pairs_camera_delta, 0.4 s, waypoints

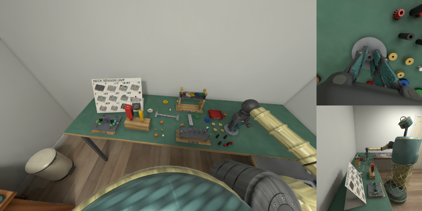R 572 173 814, 0 73 68, -99 -8 8, 18. Base. Head -24 44. Camera 726, 0 -72 -69

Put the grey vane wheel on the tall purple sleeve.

position x=-10 y=-56 z=-43 rotation rx=+0.0 ry=+0.0 rz=+0.0 grip=-18 | base forward=+0 left=+0 turn_left=+0.0
